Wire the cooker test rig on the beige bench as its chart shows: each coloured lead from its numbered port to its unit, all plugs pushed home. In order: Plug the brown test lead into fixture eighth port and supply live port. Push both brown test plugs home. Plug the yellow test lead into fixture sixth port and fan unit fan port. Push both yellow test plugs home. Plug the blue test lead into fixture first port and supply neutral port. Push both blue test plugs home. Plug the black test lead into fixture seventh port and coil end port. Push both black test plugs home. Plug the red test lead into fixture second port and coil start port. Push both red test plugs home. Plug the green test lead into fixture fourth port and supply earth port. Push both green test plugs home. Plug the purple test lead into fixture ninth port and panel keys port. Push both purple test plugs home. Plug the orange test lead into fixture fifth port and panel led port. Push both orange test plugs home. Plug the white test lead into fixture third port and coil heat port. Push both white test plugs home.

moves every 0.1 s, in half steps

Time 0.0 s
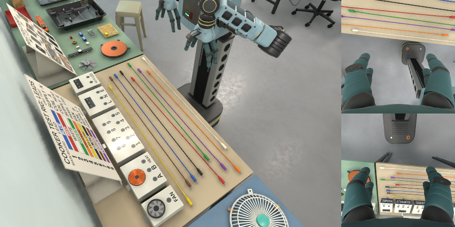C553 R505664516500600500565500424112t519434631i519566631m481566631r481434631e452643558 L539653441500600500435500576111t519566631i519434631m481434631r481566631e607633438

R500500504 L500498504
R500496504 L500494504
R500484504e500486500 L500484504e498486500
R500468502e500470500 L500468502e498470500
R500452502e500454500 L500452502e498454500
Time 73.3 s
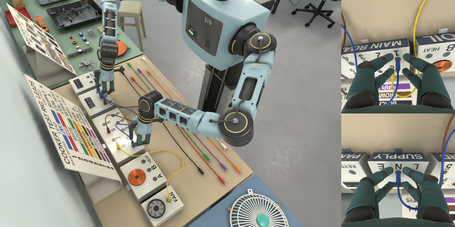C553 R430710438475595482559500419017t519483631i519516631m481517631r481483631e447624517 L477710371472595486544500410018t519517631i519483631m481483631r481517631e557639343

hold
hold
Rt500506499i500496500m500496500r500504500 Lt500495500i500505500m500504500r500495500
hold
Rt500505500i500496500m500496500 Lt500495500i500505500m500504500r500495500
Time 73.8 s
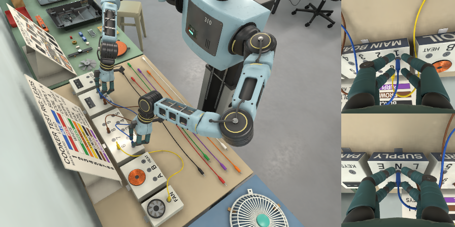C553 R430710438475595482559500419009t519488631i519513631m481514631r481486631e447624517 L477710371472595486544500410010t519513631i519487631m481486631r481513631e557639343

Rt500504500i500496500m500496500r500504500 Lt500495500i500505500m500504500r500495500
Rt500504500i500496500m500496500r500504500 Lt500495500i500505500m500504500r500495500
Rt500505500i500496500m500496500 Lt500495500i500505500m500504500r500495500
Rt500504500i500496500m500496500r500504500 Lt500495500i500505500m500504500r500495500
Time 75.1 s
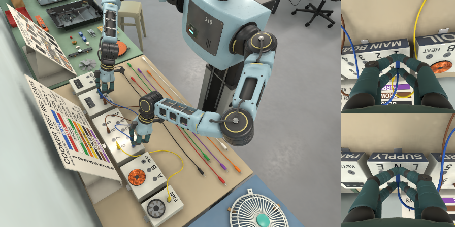C553 R430711438474595481559500419000t519496630i519506630m481508631r481492630e447624516 L477711371471595486544500410000t519504630i519494630m481491631r481507631e557640343

R500520502 L500520500
R500522502 L500522500
hold
hold
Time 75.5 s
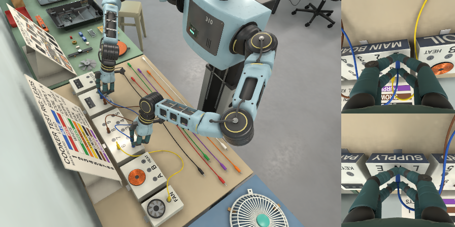C553 R430712438474595481559500419000t519496630i519506630m481508631r481492630e447625516 L477712371471594485544500410000t519504630i519494630m481491631r481507631e557641343

hold
hold
R500510502t500516490i500474483m500472483r500527484 L500510498t500484490i500526483m500528483r500472482
R500504502t500504496i500488492m500486492r500513492 L500506500t500495496i500512492m500514492r500486491
R498500502t500491500i500505499m500503499r500497499 L500500500t500509500i500494499m500497499r500504498
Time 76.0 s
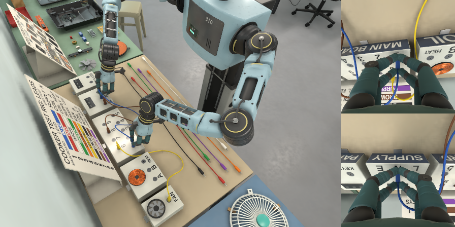C553 R430712438474595481559500419000t519495630i519506630m481508630r481491630e447625516 L477712371471595485544500410000t519506629i519494630m481491630r481508630e557641343

R498496502t500486501i500512501m500510500r500491501 L500496500t500513502i500487501m500491501r500511501
Rm500511501r500490502 Lm500490501r500511501
Rm500511501r500491501 Lt500507501m500490501r500510501
Rm500504501r500496501 Lm500496500r500504500
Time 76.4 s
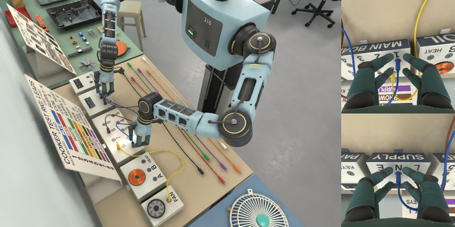C553 R430712438475595482559500419019t519482631i519517631m481519631r481482631e447625516 L476712371472595486544500410018t519518631i519483631m481481631r481519631e557641343

Rr500499500 Lr500501500
Rm500498500 Lm500501500r500499500
Rr500501500
R502498500
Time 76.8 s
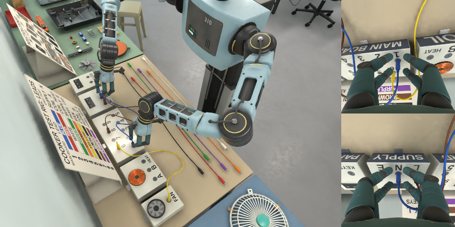C553 R430712438475595482559500419020t519482631i519518631m481518631r481481631e447624516 L476711371472595486544500410020t519518631i519482631m481481631r481519631e557640343

R504492502 L504492502
R506482504 L506484504
R512470508 L512470506e504482492
R516460510 L516462508
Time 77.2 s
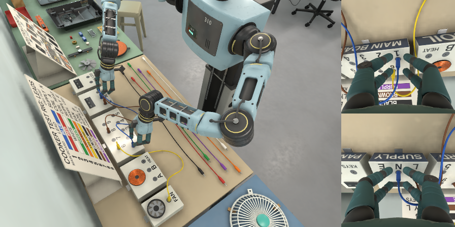C553 R431709439475595482559500419020t519482631i519518631m481518631r481482631e448624517 L477709372472595486544500410020t519518631i519482631m481481631r481518631e557639342

R514462510 L516462508
R510470508 L514468506500502498500
R510470508504498498500 L516466502500504494500
R510466512510494498500 L520462500498508490500
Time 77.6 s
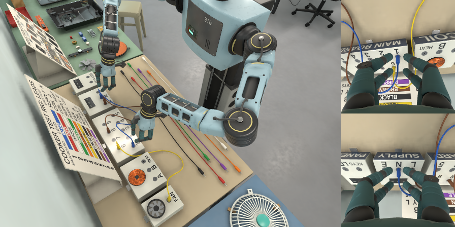C553 R433703440475595482559500419020t519482631i519518631m481518631r481482631e448622520 L480703372473595486543499410020t519518631i519482631m481481631r481518631e559637341

R512456520520484496500 L530452498496514480500
R514448532532476494500 L546446494492522470500
R518444546544466492500 L564442488490530458500
R522444558552458492500 L578446479488538450500
